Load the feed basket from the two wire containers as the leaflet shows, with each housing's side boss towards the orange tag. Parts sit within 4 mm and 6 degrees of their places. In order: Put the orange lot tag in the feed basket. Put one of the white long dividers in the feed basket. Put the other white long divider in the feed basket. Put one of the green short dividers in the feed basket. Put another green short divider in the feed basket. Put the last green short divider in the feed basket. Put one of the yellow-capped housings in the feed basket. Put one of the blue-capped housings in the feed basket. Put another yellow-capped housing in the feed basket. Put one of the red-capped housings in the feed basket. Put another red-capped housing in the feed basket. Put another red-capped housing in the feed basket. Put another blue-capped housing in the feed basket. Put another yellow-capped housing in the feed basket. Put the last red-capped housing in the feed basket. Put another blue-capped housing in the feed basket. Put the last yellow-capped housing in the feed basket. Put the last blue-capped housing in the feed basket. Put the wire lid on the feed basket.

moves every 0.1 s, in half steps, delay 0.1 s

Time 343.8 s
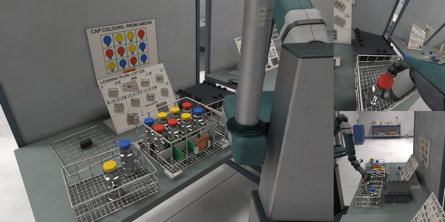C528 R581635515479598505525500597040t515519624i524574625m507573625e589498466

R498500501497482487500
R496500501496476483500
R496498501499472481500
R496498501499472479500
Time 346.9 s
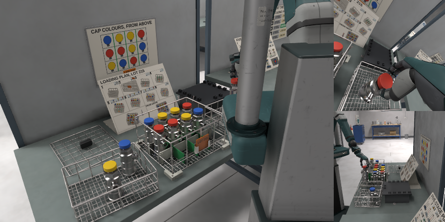C528 R580601515504600501489500599036t516521624i524574625m506570625e589476440

R464436479500490500500
R443460465498484500500
R425480453498480500500
R415492444500478500500
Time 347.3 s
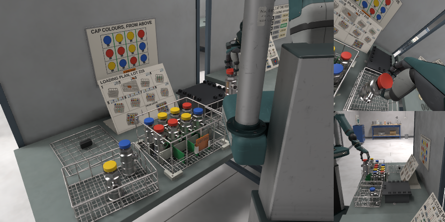C528 R569589508504600501478500597036t516521624i524574625m506570625e587469424

R413498437500476502500
R411498435500474502500
R412500433500472502500
R412500431500472502500
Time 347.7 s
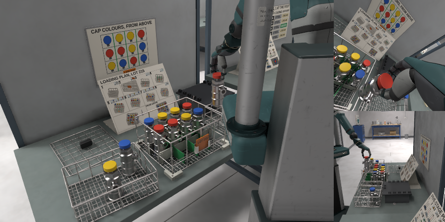C528 R551589495504600502459500591036t516521624i524574625m506570625e584467417

R415498427500472502500
R419498428498472501500
R432498436498476501500
R445500447500482502500
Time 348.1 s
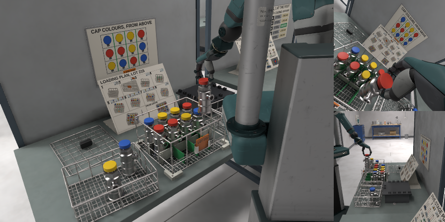C528 R536589481504600503442500582036t516521624i524574625m506570625e582466412

R463498466500488502500t501522494i498487497m501491497
R480498483
R490498491500498500500
R495498495500498500500
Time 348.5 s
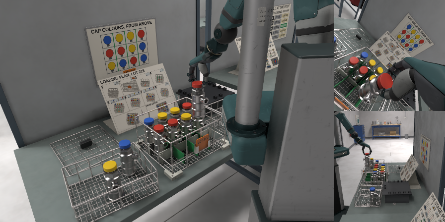C528 R531589476503600503437500578036t515521624i524574625m507570625e582466411

R497498497
hold
hold
R500498500
hold
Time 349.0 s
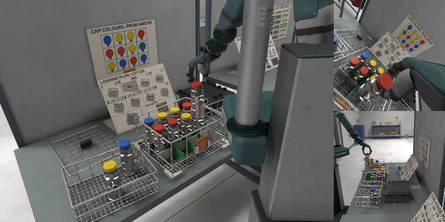C528 R531589476503600503437500578036t515521624i524574625m507570625e582466411

hold
R501504502
R503514505500502500500
R504532507
R504550507498504500500
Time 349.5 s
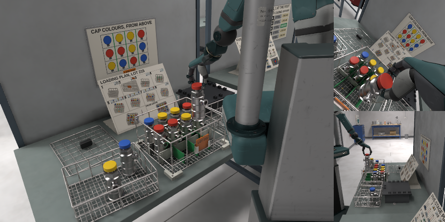C528 R531593477503600503438500578036t515521624i524574625m507570625e579467415

R503566505
R502574500
R500578498
R500580500
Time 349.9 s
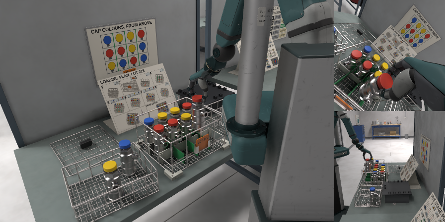C528 R532609477503600502439501579036t515521624i524574625m507570625e569474430

R500578500
R500572498
R501564496
R500556498
